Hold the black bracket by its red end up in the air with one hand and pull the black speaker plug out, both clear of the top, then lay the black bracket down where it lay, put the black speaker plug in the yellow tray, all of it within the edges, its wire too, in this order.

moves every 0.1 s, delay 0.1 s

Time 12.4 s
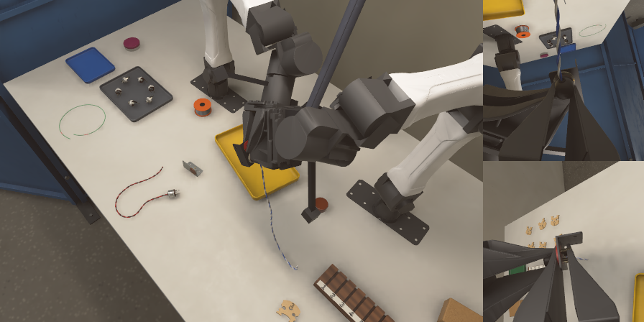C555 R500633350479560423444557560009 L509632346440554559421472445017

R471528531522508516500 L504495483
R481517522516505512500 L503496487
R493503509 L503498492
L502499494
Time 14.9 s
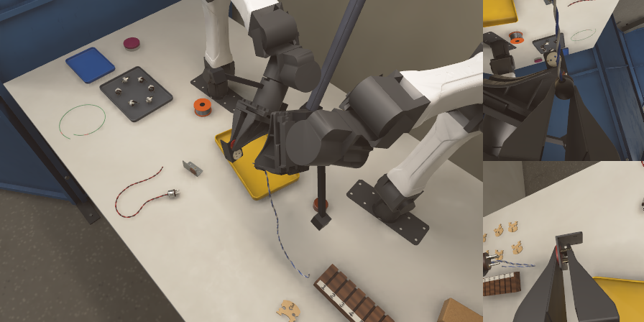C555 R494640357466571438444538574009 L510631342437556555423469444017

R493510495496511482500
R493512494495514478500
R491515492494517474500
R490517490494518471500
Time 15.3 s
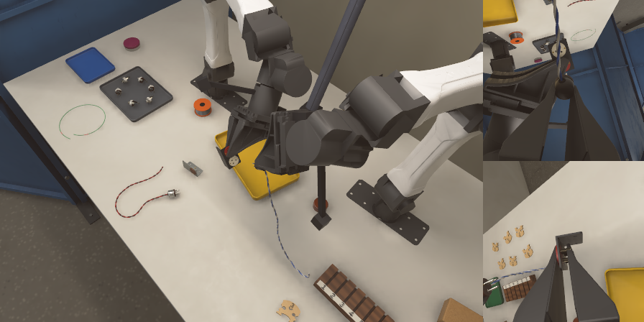C555 R491643355473575439465551578009 L510631342437556555423469444017

R491518489494519470500
R493518490494520470500
R494519490494521469500
R496519490495520469500
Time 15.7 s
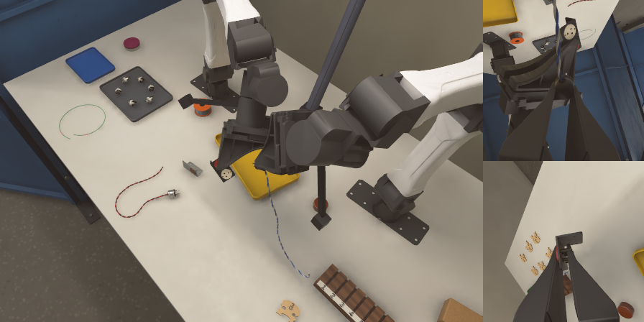C555 R488651351490578438513563577009 L510631342437556555423469444017

R498520489496520469500
R499521489497520469500 L501500499499499499500
R501523488497520469500 L508500504503498494500
R503524488498520469500 L515500509508498489500
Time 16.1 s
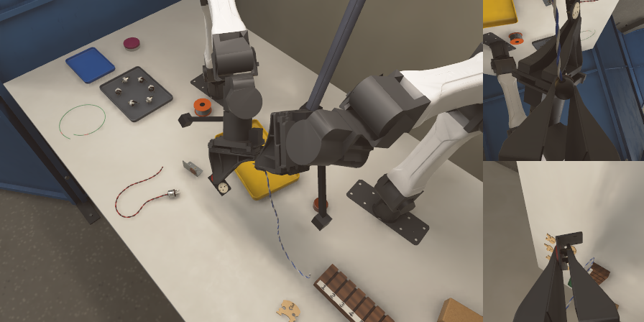C555 R488659347505576436556552565009 L511631342438557555423471443017

R506525487499520468500 L518502514513498484500
R508527487500519468500 L516504519516498481500
R512530488501518468500 L510506522517497478500
R515532489502517470500 L502509524517497477500
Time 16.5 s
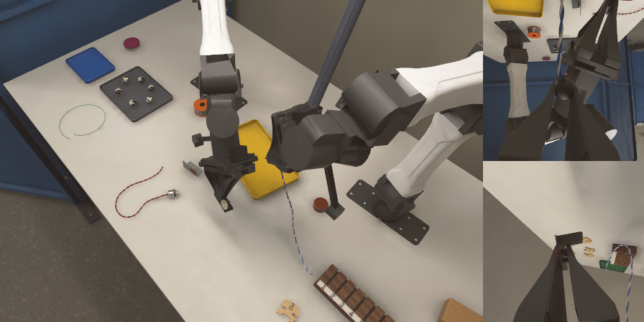C555 R491670343519572433585522547009 L517632348451559564421501438017

R516536490502514474500 L494511525516496476500
R514539492502511479500 L490511525515496476500
R510538495501507487500 L488511523513496476500
R506533498501504493500 L487511522511497477500
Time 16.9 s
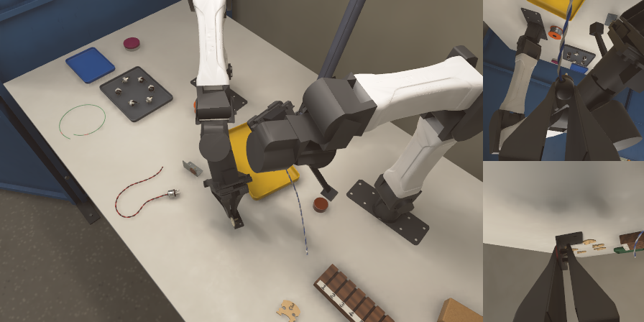C555 R495682340528567432594496534009 L514636356464559572429532438017

R502526499 L488510520509497481500
R500519499 L490508517507497484500
R500510499 L494505511504498490500
R500504499
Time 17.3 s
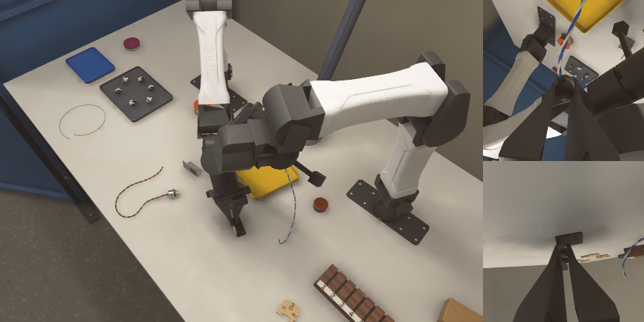C555 R496691339529566431594493532009 L510640363476559577442555440017

hold
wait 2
R500504503501500500531
hold
R499504502
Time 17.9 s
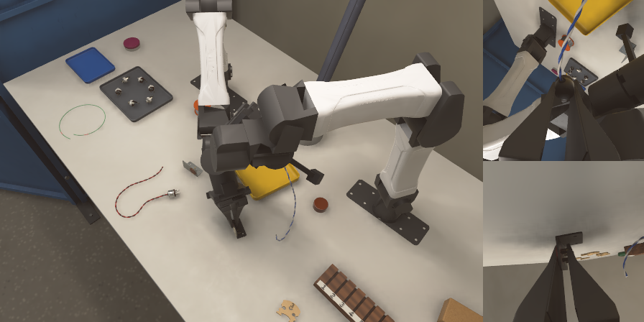C555 R496691340529566430594493532029 L510640364476559577443556440017

hold
hold
hold
R498497504
R496489508
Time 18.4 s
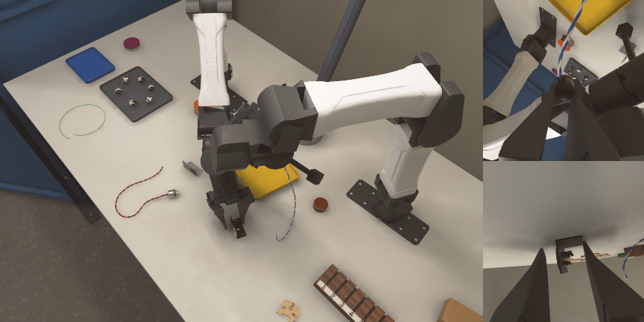C555 R496692340529566431594493532040 L510640364476559577443556440017

R493477514
R489467521
R481465530501503500500 L496500507501500499500
R470471539503508500500 L491500519501501498500
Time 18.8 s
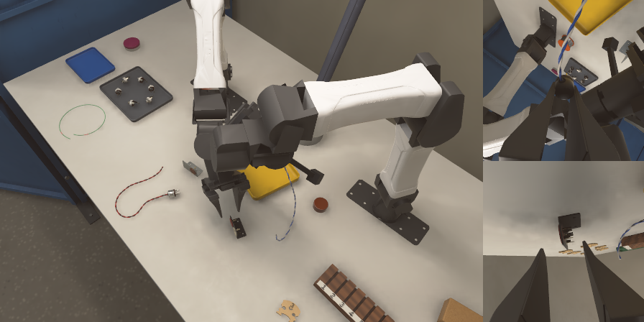C555 R493682345529566431594493532040 L510640364476559577443556440017

R459477545503512500500 L485499531500502497500
R454480548502515500500 L480499539500502496500
R451482549501517500500 L476499545500502496500
R451484549500519500500 L474500547501501495500
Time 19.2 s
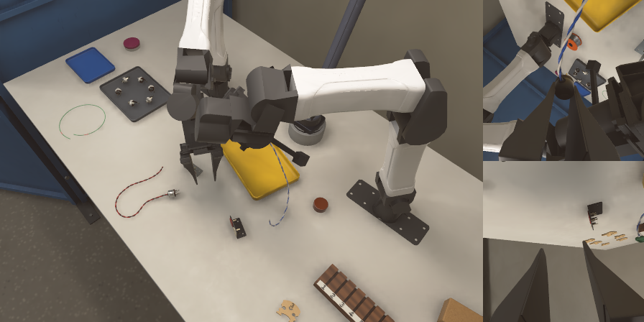C555 R478673362517568429598492516040 L504639376480559578444559441017

R452485549500521500500 L474501548502499495500
R451484549499522500500 L474505548502498495500
R453484547499523500500 L479515541502498495500
R457485544499523500500 L485532529501498496500
